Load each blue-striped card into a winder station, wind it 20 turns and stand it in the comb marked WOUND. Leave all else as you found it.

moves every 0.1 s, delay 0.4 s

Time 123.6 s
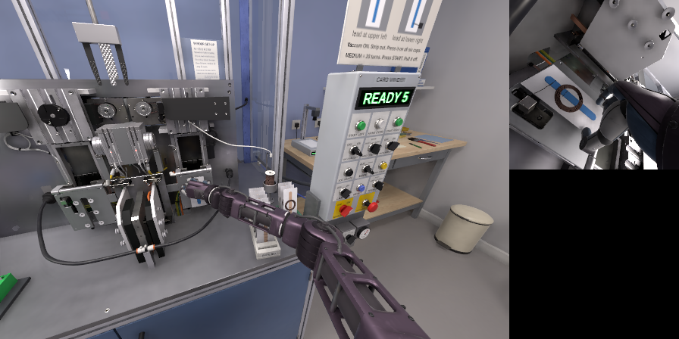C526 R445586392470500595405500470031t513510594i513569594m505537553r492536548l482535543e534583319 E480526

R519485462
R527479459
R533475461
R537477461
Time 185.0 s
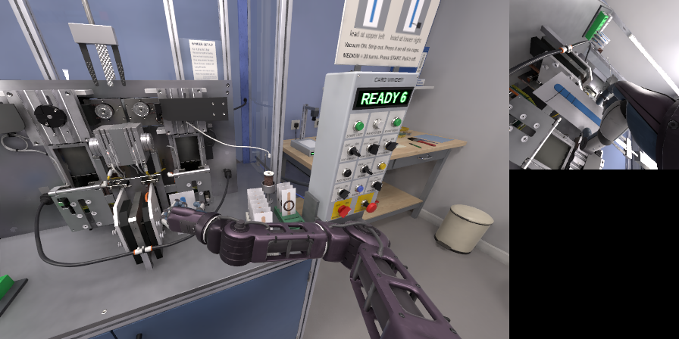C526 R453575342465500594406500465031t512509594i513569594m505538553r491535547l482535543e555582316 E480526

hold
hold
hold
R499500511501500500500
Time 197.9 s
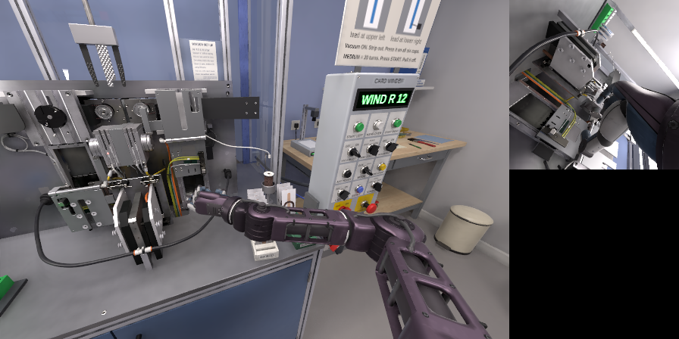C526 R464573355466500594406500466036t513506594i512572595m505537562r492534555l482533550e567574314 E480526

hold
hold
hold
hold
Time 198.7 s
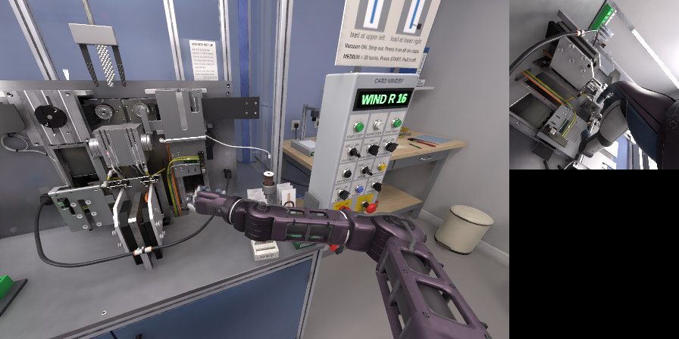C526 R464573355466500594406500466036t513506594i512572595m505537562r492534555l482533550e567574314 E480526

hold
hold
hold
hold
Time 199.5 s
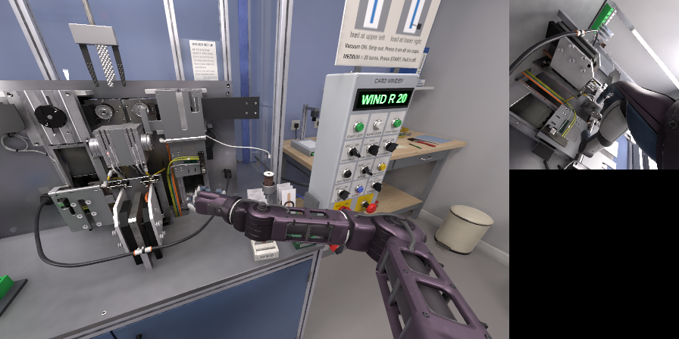C526 R464573355466500594406500466036t513506594i512572595m505537562r492534555l482533550e567574314 E480526

hold
hold
hold
hold
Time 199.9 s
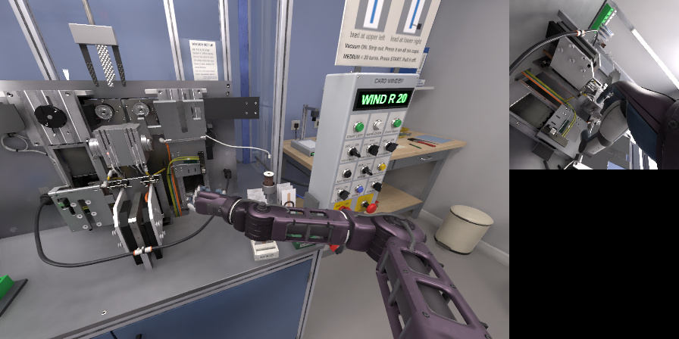C526 R464573355466500594406500466036t513506594i512572595m505537562r492534555l482533550e567574314 E480526

hold
hold
hold
hold
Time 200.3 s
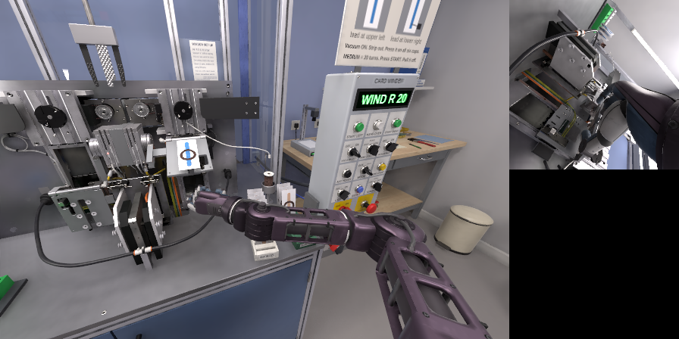C526 R464573355466500594406500466036t513506594i512572595m505537562r492534555l482533550e567574314 E480526

hold
hold
hold
hold
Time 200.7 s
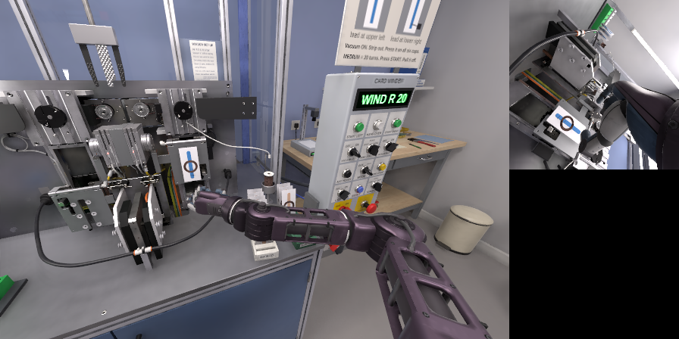C526 R464573355466500594406500466036t513506594i512572595m505537562r492534555l482533550e567574314 E480526

hold
hold
hold
hold
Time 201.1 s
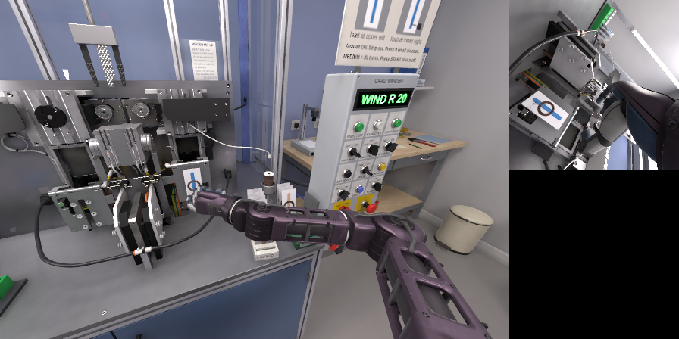C526 R464573355466500594406500466036t513506594i512572595m505537562r492534555l482533550e567574314 E480526

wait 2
R494504507
R487510516
R479516526
R474519532
R471521536
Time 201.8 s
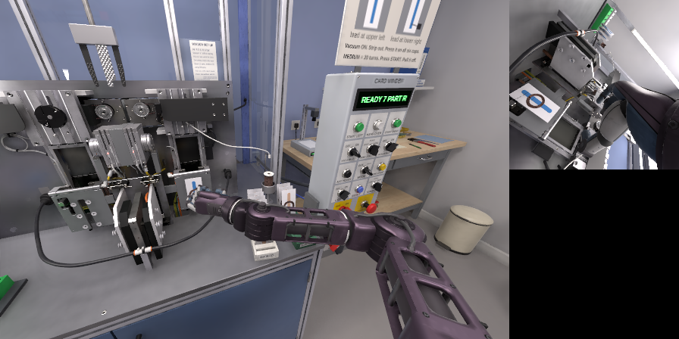C526 R464573355466500594406500466036t513506594i512572595m505537562r492534555l482533550e566574314 E480526

R472521537
R477517532
R483511528
R487507525
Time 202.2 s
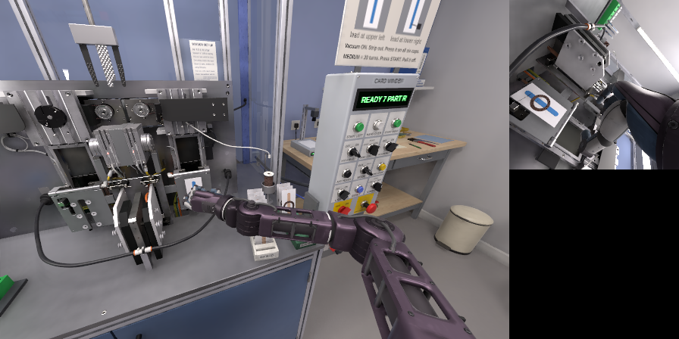C526 R456579367466500594406500466036t513506594i512572595m505537562r492534555l482533550e555580317 E480526

R489505524
R490504523
R492502520
R495501511
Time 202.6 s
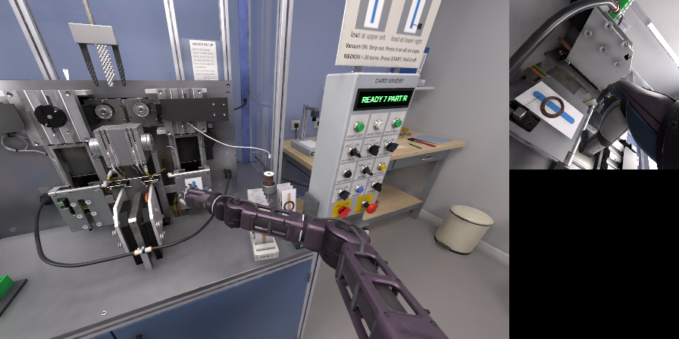C526 R448586380466500594406500466036t513506594i512572595m505537562r492534555l482533550e543583318 E480526

hold
hold
hold
hold
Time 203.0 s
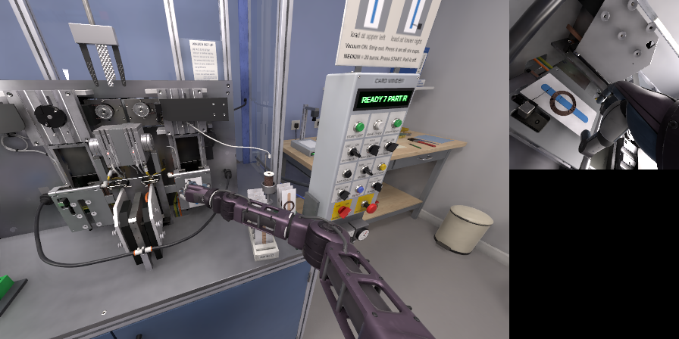C526 R444587389466500594406500466036t513506594i512572595m505537562r492534555l482533550e536583319 E480526

R499499499
hold
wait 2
R498499503
R497499507500499500500
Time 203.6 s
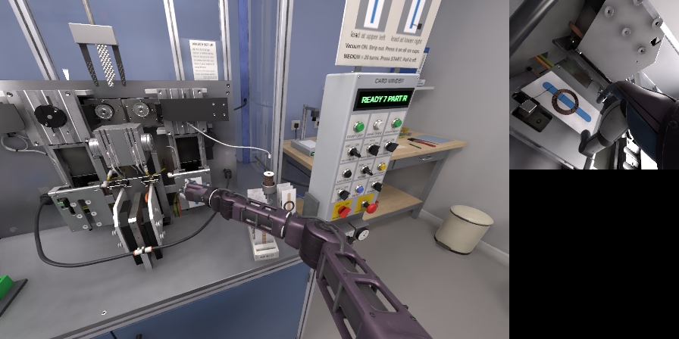C526 R444588389466500594406500466036t513506594i512572595m505537562r492534555l482533550e536583319 E480526

R496499507
R497499506
R497499505
R498499504
R498499502
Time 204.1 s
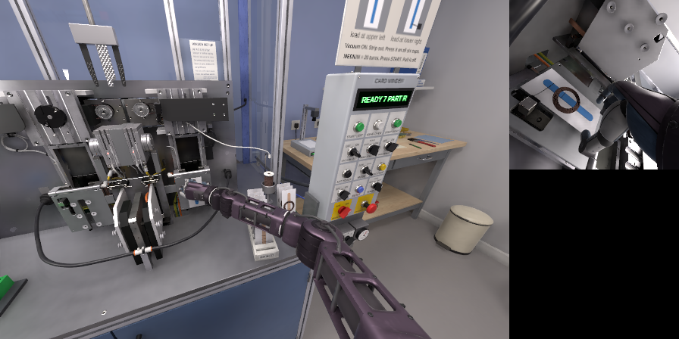C526 R443587392465500594406500465036t513506594i512572595m505537562r492534555l482533550e533582319 E480526

hold
hold
hold
Rt500503501i501496500
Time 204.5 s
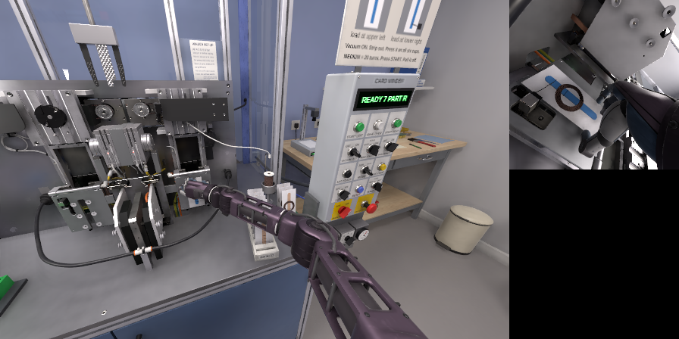C526 R442587394465500594406500465037t513506594i512573595m505537562r492534555l482533550e531582319 E480526

Rt500506500i501493499m500500498r500500498l500500498
Rt500507500i501492499m500500497l501500498
Ri500494500r500500497
Rt500505500i500496500m500500497l501500498
Rr500500498
Rm500500497r500500498l500500498
hold
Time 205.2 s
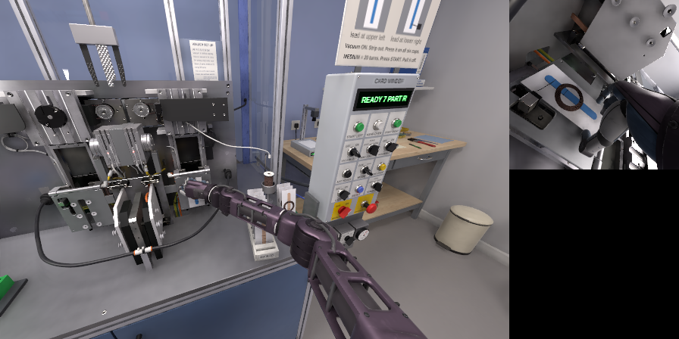C526 R442587394465500594406500465034t513507594i513571594m505537560r492534553l482533548e531582319 E480526

R499500500500501500500
R500500499500502500500
R500500498500503500500m500500499r500501499l500501499
R500499498500503500500
R499499498500503500500t500504500i500496500r500501498
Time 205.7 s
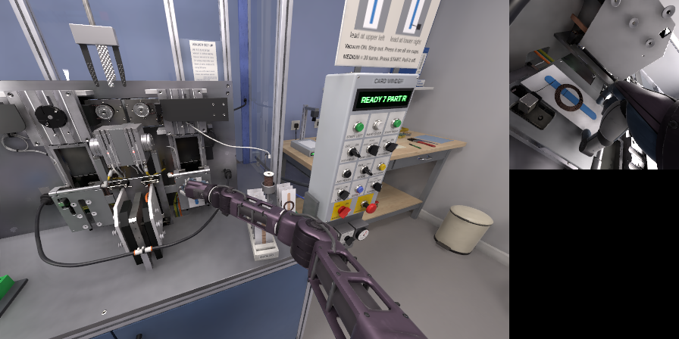C526 R442587393465500594406500465034t512507594i513570594m505537556r492534551l482533546e531582319 E480526

R499499498500504500500m500500499l500501499
R499499498500504500500m500501498r500501498
R500499498500504500500l500501499
R500500497
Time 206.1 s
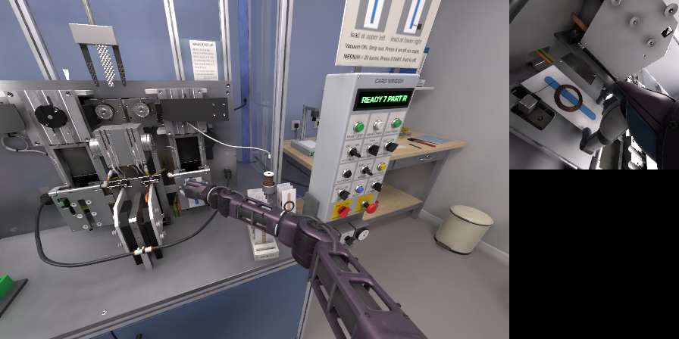C526 R443587393469500595405499469031t513510594i513569594m505537555r492535549l482534545e531583319 E480526

R500500497
R500499496501499500500
R501499495501498500500
R501499495500497500500
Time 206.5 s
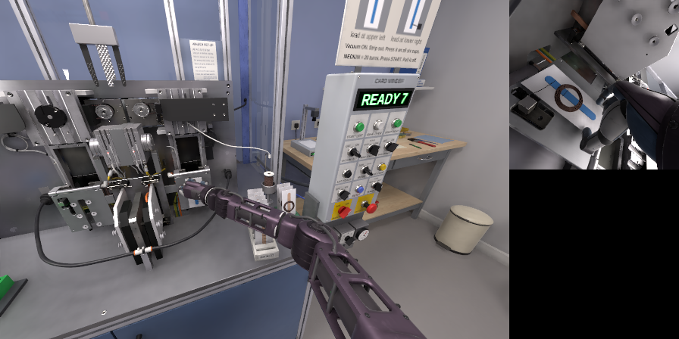C526 R443587392473500596404499473031t512510594i512569595m505538553r492535548l482535544e531583319 E480526

R501499495500496500500
R501499495500495500500
R502499493500496500500
R503497489500497500500
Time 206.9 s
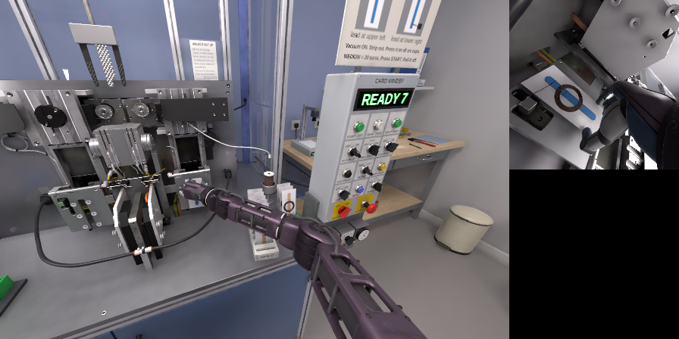C526 R443588391471500596404499471031t512510594i512569595m505538553r492535548l482535543e533584318 E480526

R506495482
R512490471
R519484462500500499500
R527478459
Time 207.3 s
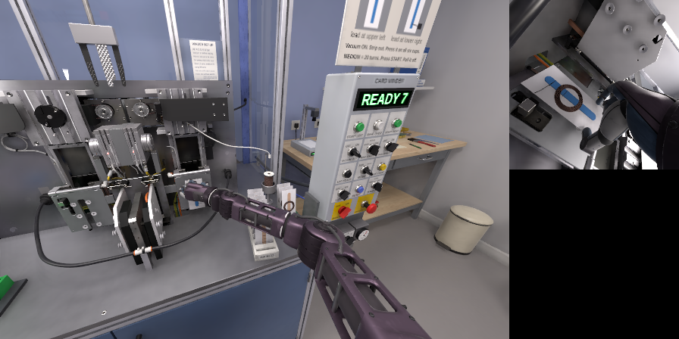C526 R444587389466500594406499466031t512510594i512569595m505538553r492535548l482535543e536583319 E480526

R533475460
R537478461
R539483460
R539491460e546492482
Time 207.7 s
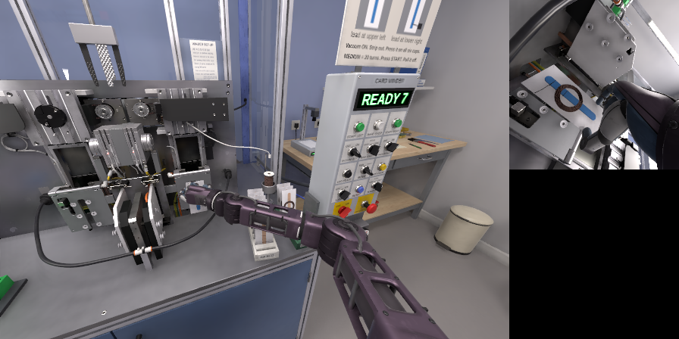C526 R450583377466500594406500466031t512510594i512569595m505538553r492535548l482535543e545581318 E480526

R537496461e542495480
R530499467e535499481
R521500476e525500485
R510500487e512499492
